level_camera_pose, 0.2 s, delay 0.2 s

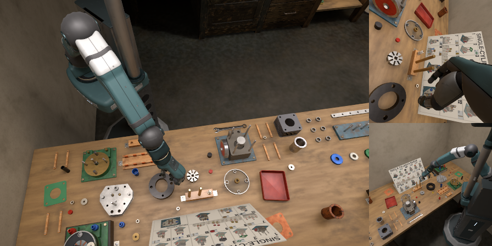R -60 842 231, -28 94 -18, 89 19 -41, 22, tips 15 21 124, 15 73 125, 6 43 75. Base. Camera 1014, -1 87 49, 100 1 0
R485710308472594482589519459022t500500500i500500500m500500500 B500500500

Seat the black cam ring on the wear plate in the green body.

R483734306472595487587519454023
